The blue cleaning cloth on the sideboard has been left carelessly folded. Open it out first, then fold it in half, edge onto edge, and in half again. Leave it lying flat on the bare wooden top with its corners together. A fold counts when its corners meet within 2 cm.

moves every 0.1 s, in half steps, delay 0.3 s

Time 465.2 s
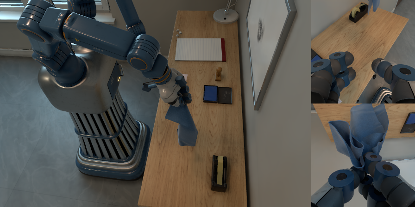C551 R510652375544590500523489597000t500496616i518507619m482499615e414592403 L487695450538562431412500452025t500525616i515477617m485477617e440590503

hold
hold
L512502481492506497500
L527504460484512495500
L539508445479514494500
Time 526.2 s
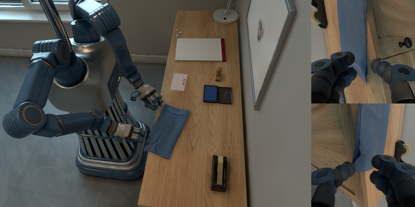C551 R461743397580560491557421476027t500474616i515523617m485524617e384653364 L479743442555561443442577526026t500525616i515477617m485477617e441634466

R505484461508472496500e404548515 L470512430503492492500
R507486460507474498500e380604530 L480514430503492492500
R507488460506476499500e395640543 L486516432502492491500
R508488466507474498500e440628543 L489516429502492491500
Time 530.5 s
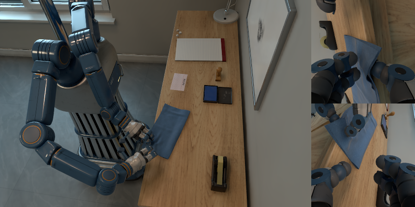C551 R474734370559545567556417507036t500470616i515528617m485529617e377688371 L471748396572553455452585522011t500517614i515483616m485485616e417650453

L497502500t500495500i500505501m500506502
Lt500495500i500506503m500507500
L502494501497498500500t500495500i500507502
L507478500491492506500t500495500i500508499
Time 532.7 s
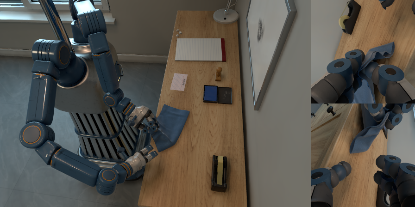C551 R474734370559545567556417506036t500470616i515528617m485529617e377688371 L480728401575550456436571471000t500507615i517493619m483493619e430633460

R498508513526518505500 L503498500
R498508513526520505500 L503496500
R499508514526520505500 L502496501
R498508513526520505500 L503496502
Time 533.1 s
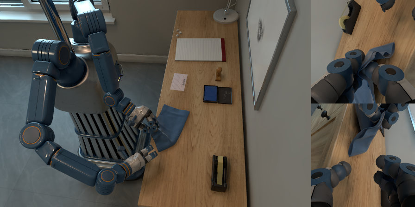C551 R473735372564538567559420490036t500470616i515528617m485529617e374692373 L480728401575550456436571471000t500507615i517493619m483493619e430633460

R496510515526520505500e476528522
R496510515525520506500e476528522 L504498501
R499508514526518505500 L504496501
R499508514526518505500
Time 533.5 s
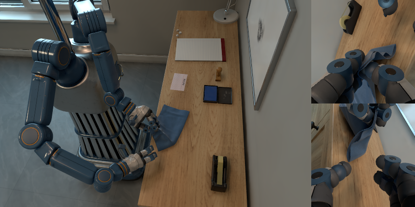C551 R473737375572529563558425468036t500470616i515528617m485529617e370696376 L481727401575550456436571471000t500507615i517493619m483493619e430632460

R496508515526520505500 L502496501
R496508515526520505500 L502498501
R498508513526518505500 L504498501
R499508514526518505500e479506512 L504498501
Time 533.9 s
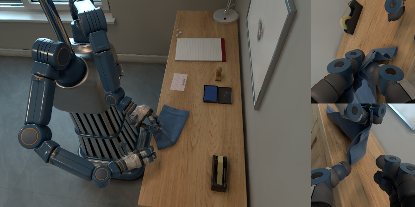C551 R473739378580519556554438443036t500470616i515528617m485529617e363703382 L482727401575550456436571471000t500507615i517493619m483493619e430632461

R499508514526520505500e476504512
R496508515526520505500e476506515 L502496501
R496508515525518506500e479506514
R498508513524516505500e482506514 L502498501
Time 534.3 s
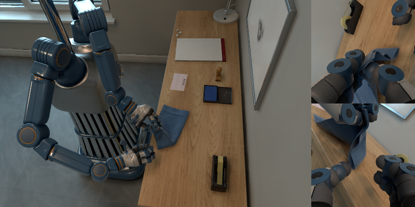C551 R472741381587512548548452426036t500470616i515528617m485529617e360705384 L482726401575550456436571471000t500507615i517493619m483493619e431632461

R500506510519514504500e487504510
R500502507510508503500e492502504
R499500502
hold
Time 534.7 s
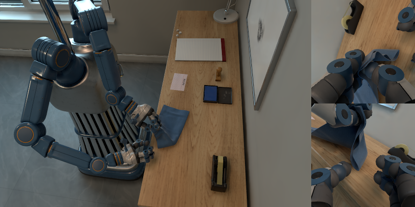C551 R472743384593507537537471412036t500470616i515528617m485529617e355707388 L483726401575550456436571471000t500507615i517493619m483493619e431631461

hold
hold
hold
R506502515503502500500 L500498500499504502500
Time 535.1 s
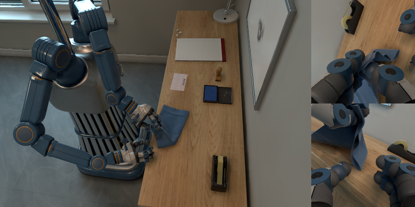C551 R472743385594507535535474410036t500470616i515528617m485529617e354707388 L483726401575550456436571471000t500507615i517493619m483493619e431631461

R517504528503504500500 L500498500499508504500
R523502530502506501500 L502498501498510509500
R525502526 L503498500497512510500
R523502520 L501500498498514509500
R523502512 L500500500500514510500
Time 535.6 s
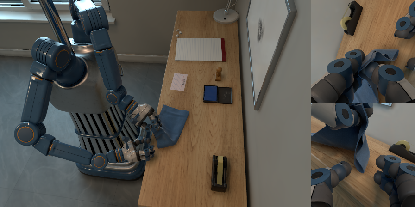C551 R473744388594507533534475409036t500470616i515528617m485529617e354708389 L483726401573551454434570473000t500507615i517493619m483493619e432630462

R524502508 L499498502498512509500
R525502506 L499498502498508506500
R525500506
R524500505
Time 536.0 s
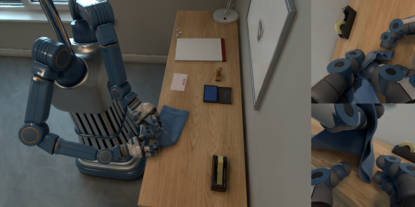C551 R479744392595507532533476409036t500470616i515528617m485529617e357710390 L483726401564555447427565479000t500507615i517493619m483493619e438628466

R513500502500502500500
hold
hold
hold
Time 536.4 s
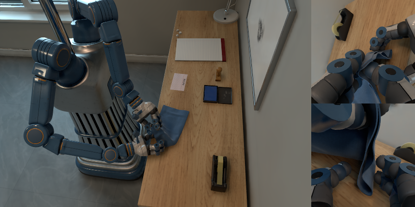C551 R484744394595507532533476409036t500470616i515528617m485529617e362712389 L483726401561557444424562481000t500507615i517493619m483493619e440627468

Rt500505500i500496500m500496500
hold
Rt500505500i500496500m500496500
Rt500505500i500495500m500495500
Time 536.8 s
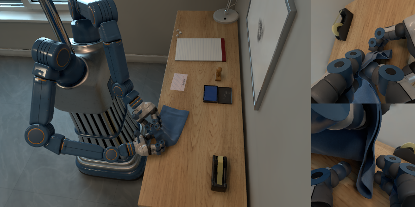C551 R485744394595507531532476408035t500471616i515528617m485528617e362712389 L483726401561557444424562481000t500507615i517493619m483493619e440627468

Rt500505500
Rt500505500i500495500m500495500
Rt500505500i500495500m500495500
Rt500505500i500495500m500495500
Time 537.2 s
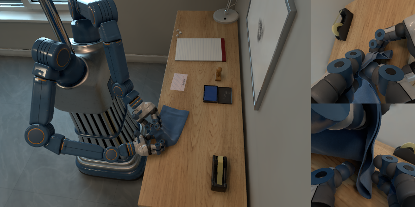C551 R485744394595507531532476408026t500476616i515524617m485524617e362712389 L483726401561557444424562481000t500507615i517493619m483493619e440627468

Rt500506500i500495500m500495500
Rt500506500i500495500m500495500
Rt500506500i500495500m500495500
Rt500506500i500493503m500494502
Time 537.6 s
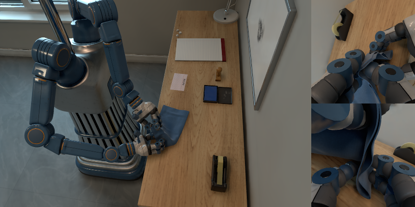C551 R485744394595507531532476408014t500482616i515518618m485519618e362712389 L483726401561557444424562481000t500507615i517493619m483493619e440627468

Rt500506499i500493502m500493502
Rt500506500i500492500m500492501
Rt500506500i500492498m500492499
Rt500506500
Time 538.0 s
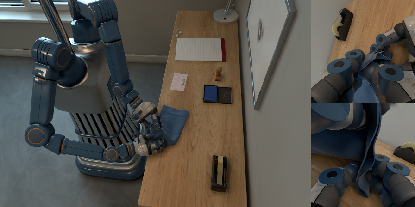C551 R485744394595507531532476408004t500488616i515515621m485515619e362712389 L483726401561557444424562481000t500507615i517493619m483493619e440627468

Ri500496498m500495498
Rt500502499
hold
hold
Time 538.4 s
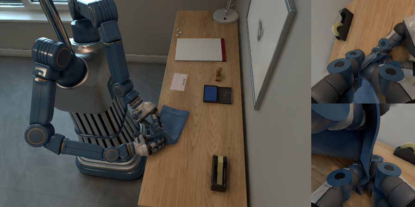C551 R485744394595507531532476408000t500493617i516510620m485510620e362712389 L483726401561557444424562481000t500507615i517493619m483493619e440627468

Ri499500500
Rt500504498m501500500
Rt500508495i499496498m500496498
Rt500512493i499492496m500492496
Rt500514491i500490495m501490495
Rt500513491
hold
R500498500
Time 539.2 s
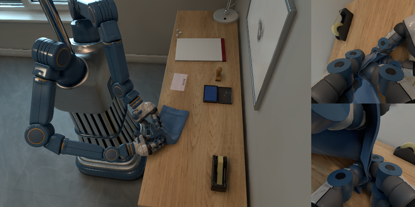C551 R485744394595507531532476408000t500494617i516510620m483508620e362712389 L483726401561557444424562481000t500507615i517493619m483493619e440627468

hold
Ri499490495
hold
R500498500
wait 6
R501494498494494498500 L500498500498500499500
R502486497487488498500 L499498502495498496500
R505480494480482497500 L499500504494494495500
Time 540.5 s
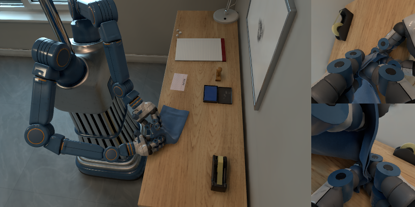C551 R485744394595507531532476408000t500495616i517509620m483508620e362712389 L483726401561557444424562481000t500507615i517493619m483493619e440627468

R508478493475478496500 L498500506492492494500
R511482496472476497500 L496498505489492494500
R514488498472476497500 L498500506488492496500
R514488498472476497500 L500500507490492497500
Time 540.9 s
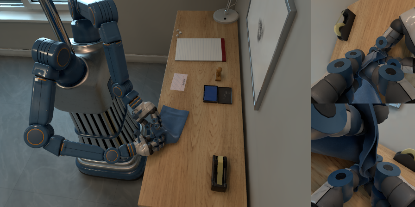C551 R486742393592509538539467414000t500495616i517509620m483508620e365708385 L483725402563554444426563478000t500507615i517493619m483493619e440628468

R514488498471476496500 L498500506491492496500
R514488498471476496500 L498500506491490496500
R514490498472476497500 L498500506490490497500
R511490498472476497500 L498500506488492496500
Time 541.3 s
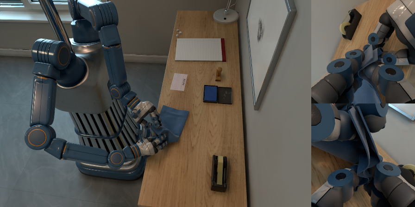C551 R488738392584516552552449431000t500495616i517509620m483508620e372701378 L483725403568547444430564468000t500507615i517493619m483493619e440630467

R509488502474476495500 L498500506487492498500
R508488503472476497500 L498500506487492500500
R506488505471476496500 L498502509487490500500
R505488506471476496500 L498502509487490500500
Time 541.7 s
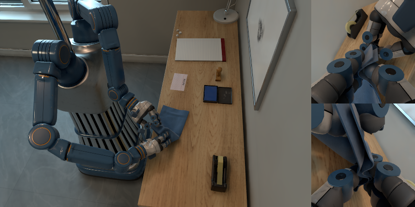C551 R491736392574526562561435454000t500495616i517509620m483508620e381693373 L482726404573541445434563458000t500507615i517493619m483493619e440633465

R505488506472476497500 L498500506487492500500
R505486506472476497500 L498500506487492500500
R505488506472476497500 L500502507487490500500e495510494
R505488506472476497500e526470495 L500502507487490500500
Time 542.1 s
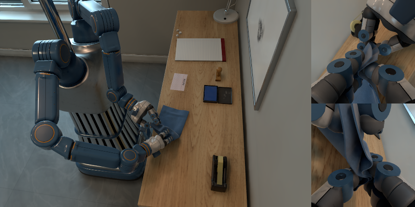C551 R493734393563538568564426481000t500495616i517509620m483508620e387686370 L482726406577535447437558448000t500507615i517493619m483493619e441635465

R505488506472476497500 L498500506487492500500
R505488506471476496500 L498500506487492500500
R505488506471476496500 L500500507487490500500
R505486506472476497500 L500502507487490500500
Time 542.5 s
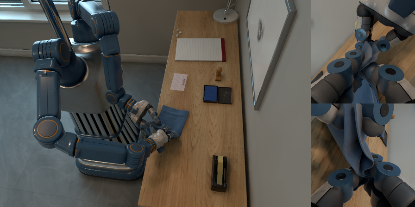C551 R494731394551552569563423512000t500495616i517509620m483508620e395676368 L482726407581530449441551437000t500507615i518493619m483493619e440638464

R505486506472476497500 L497502508487492500500
R506488509472478501500 L498500509485492504500
R506488515469484504500 L500500513481490506500
R507488520468490509500 L504502515478490509500
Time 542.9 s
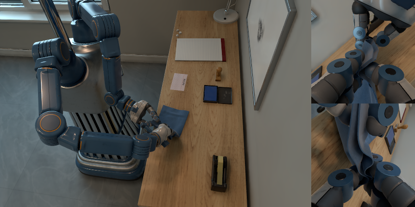C551 R496728395540565564555427540000t500495616i517509620m483508620e401668367 L482727409584526452446544429000t500507615i518493619m483493619e441641464

R506490525468492513500 L502502517476490509500
R506490525466494515500 L502500517474490511500
R506490525465494516500e552434524 L502502517474490511500
R506490525465494516500e556446529 L502500517474490511500
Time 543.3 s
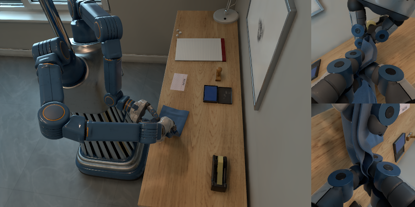C551 R497726398531579553552439559000t500495616i517509620m482508620e407658367 L482727411586523454449532420000t500507615i518493619m483493619e443643465

R508492526466494515500e556448535 L502502517474490511500
R508490526466494515500 L502502517474488511500
R507492528466494515500 L502502517474488511500
R508500529466496515500 L503506522474490515500
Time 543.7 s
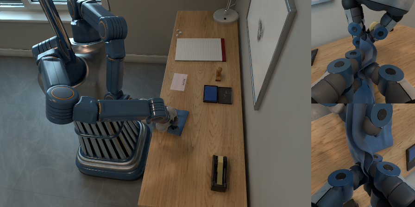C551 R499724404518594529555466576000t500495616i517509620m482508620e421641375 L482727415588522457454509411000t500507614i518494619m483493619e448645468

R509508532466498515500 L504510525472490517500
R509510534465500516500 L505512526474488518500
R509512537465500516500 L507512528473488520500
R509514537465500516500e565514564 L505512526473490520500
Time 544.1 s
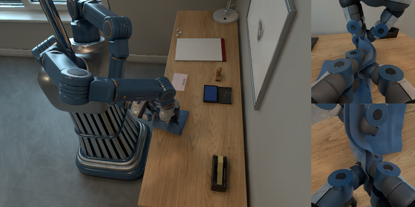C551 R500724411506600505554493584000t500495616i518509620m482508620e434634385 L483728420589522460462486408000t500507614i518494619m483494619e452647471

R508516536466500515500 L505512526473490520500
R508516536466500515500 L505512526473488520500
R509518534465500516500 L505514526474488521500
R509524532468500516500 L506518525474486521500
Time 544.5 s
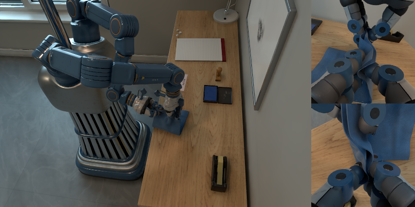C551 R503727419494598479553521582000t500495616i518509620m482508620e449636400 L484731426589527463474463411000t500507614i518494619m483494619e459649477

R508528529469500514500 L506520522474486521500
R507524520473500512500 L502516517480488517500
R505516516481500508500 L502510511486492512500
R501508508490498503500 L501506506492496507500
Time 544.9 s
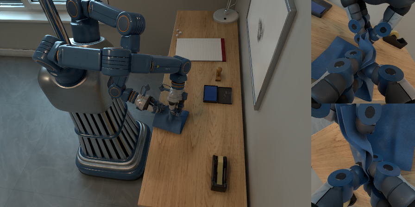C551 R505731425484589458550544575000t500495616i518509620m482508619e458641413 L486734431588533465488445418000t500507614i518494619m483494618e463651482

R499502502497498500500
hold
hold
R500504503496500502500 L502502504496498502500
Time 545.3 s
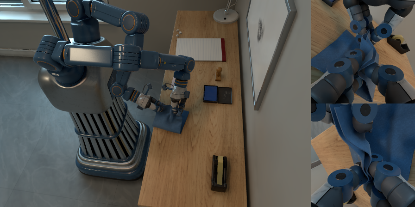C551 R506735429479581445546558567000t500495616i518509620m482508619e463648424 L486737433586538467499435424000t500507614i518494619m483494618e467653487

R502506507492500504500 L502504507491496506500
R504510508487500508500 L504508511487492510500
R506516509481500508500 L506510512485490514500
R506518509480500507500 L506512512484490515500
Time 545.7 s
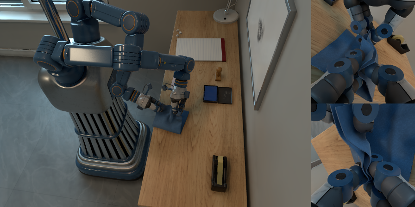C551 R506735429478580444546559567000t500495616i518509620m482508619e463648425 L486737433586538467500434425000t500507614i518494619m483494618e467654487

R504516511481500508500 L506512512484492515500e513506520
R504512508485500506500 L506510509486494512500
R504508505489500504500 L504506508490494507500
R500504503 L502502504495496504500
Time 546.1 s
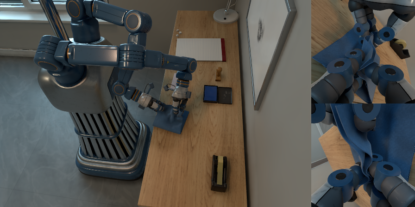C551 R507739431473570433542571557000t500495616i518509620m482508619e466658437 L488740436584543468513426435000t500507614i518494619m483494618e470656493

hold
hold
R500498500500500500500
hold
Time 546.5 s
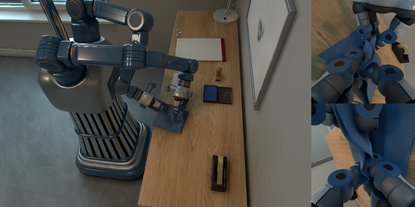C551 R508741432471564429539576552000t500495616i518509620m482508619e466662441 L489741437583545468519422440000t500507614i518494619m483494618e471656494

hold
Lt500493495
Rt500505495i498496497m503496497 Lt500498497i497502498m502502498
Rt500493500i498505500m503505499 Lt500507500i497495499m502492501
Rt500486501i498508498m503511499 Lt500513501i497487499m502489500
Rt500486500i497511499m503513499 Lt500514502i497485499m502489499
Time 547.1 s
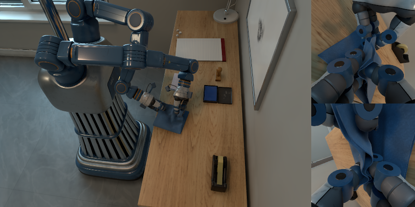C551 R508740432471564429539576552000t500495616i518509620m482508619e466662441 L489741437583545468519422440000t500507614i518494619m483494618e471656494

Rt500486500i499513500m502512498 Lt500511502m501489500
Rt500493499i499507499m500507499 Lt500505501i499492500m501493500
Rt500497500
Li500499500m500498500
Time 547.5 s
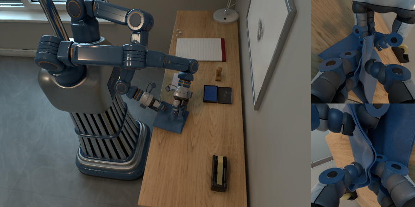C551 R508740432471564429539576552008t500484616i515515618m485515618e466662441 L489741437583545468519422440010t500518615i515486617m484486617e471656494

hold
hold
R499500502 L497498500
R500500503 L496498502
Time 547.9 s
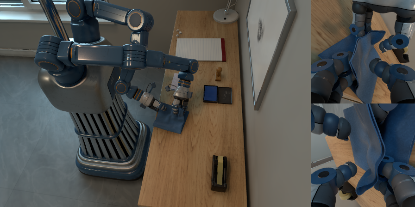C551 R508740432471564429539576552018t500479616i515520617m485519617e466662441 L489741437583545468519422440018t500521616i515481617m485481618e471656494

R504500508 L495498504
R506500515 L492500504
R509502522501500498500 L487500508
R510502527504500498500 L479500512
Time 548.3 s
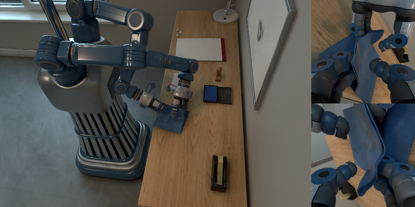C551 R508741432471564429539576552018t500479616i515520617m485520617e466662442 L488741438583545468519422440018t500521616i515481617m485480618e471656494

R513500532507500498500 L474498515
R516498535508500496500 L470498517
R516496535509500494500 L468498519503502502500
R515490534512500494500 L470494517506504505500
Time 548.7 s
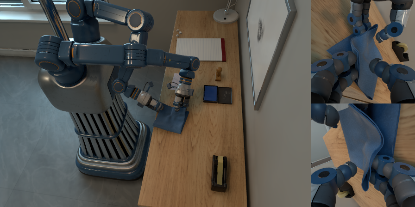C551 R510741437472566430540574554018t500479616i515520617m485520617e466664446 L485741440583545468519422440018t500521616i515481617m485480618e471656494

R512478527515500494500e500476483 L476484515511508508500
R508466519519500492500 L482476511518512513500
R504454511522500491500 L488464506520512517500
R502442504520500490500 L492454504521514518500e500418523
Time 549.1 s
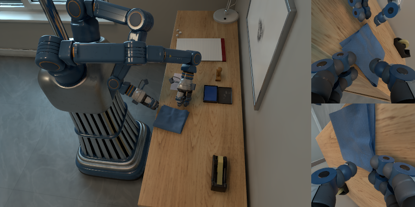C551 R514739445474573436543568560018t500479616i515520617m485520617e466664450 L478740443581549468520425437018t500521616i515481617m485480618e472656495

R499444502519500492500 L495456504521514516500e498422523
R498450499516500492500 L497462500518510513500
R498472499511500496500 L500480500
L501492498503502502500
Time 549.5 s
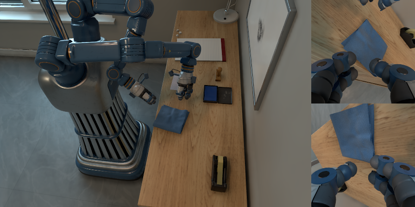C551 R515727447481584449547553570018t500479616i515520617m485520617e466649438 L476730445570564469521440423018t500521616i515481617m485480618e472638500

hold
hold
R492482481504500498500t500497500i500503500m500503500 L497504508490502500500t500503500i500497500m500497500
R486464459511498496500t500491500i500509500m500509500e478460433 L494508518478504499500t500508500i500491500m500492500
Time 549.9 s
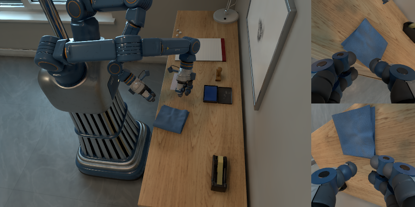C551 R515724447482587453548549573018t500479616i515520617m485520617e465645434 L476728445567568470521444420018t500521616i515481617m485480618e472634502

R479450439516496495500t500486500i500514500m500514500 L492510524471506498500t500514500i500486500m500486500
R473448427519496494500t500484500i500516500m500516500 L492512524468508499500t500516500i500484500m500484500
R467454420520496493500 L492514527467508497500
R463464417522494494500 L492516527465508496500i500492500
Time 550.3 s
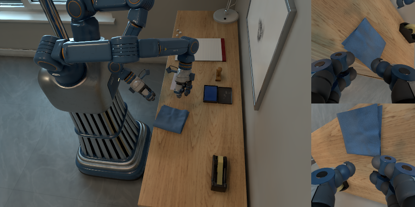C551 R513719441485589458548544576027t500474616i515524617m485524617e463640427 L475729447566564462519436426026t500525616i515477617m485477617e474636505

R459472414522494494500e426462409 L494518525465508496500
R459476411522494494500e422472414 L495520524466510499500
R459478411521494496500e421476425 L496524522466510499500
R459480411521496496500e418478436 L499526522467508497500
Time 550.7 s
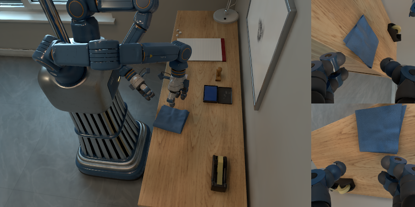C551 R505709423491596472547529583053t500461616i515537617m485537617e450628406 L474733453564551443514419443053t500539616i515463617m485463617e479646516

R459480411522496494500e419484441 L500528523467508497500
R459480414520494493500e421490448 L499528522467508497500
R466484429516496495500 L500526517470508497500
R474488448512496497500 L498520513477506498500
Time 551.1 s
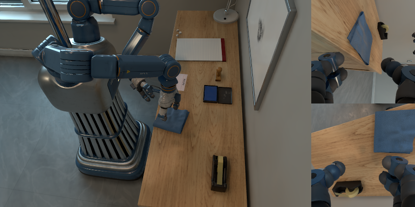C551 R496705404496599488544513589055t500460616i515538617m485538617e433622390 L473738458561534428510407465055t500540616i515462617m485462617e481660526

R487492470507498498500 L500510507488504499500
hold
L500500500500500500500
hold
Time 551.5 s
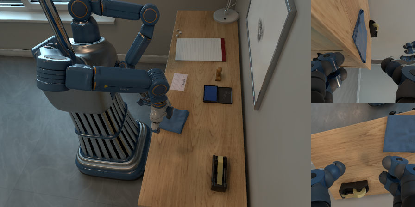C551 R490701389500600500542500591055t500460616i515538617m485538617e418620380 L473744462557518420507402484055t500540616i515462617m485462617e480673533

hold
hold
R507516518
R517534538
R526548552503500500500
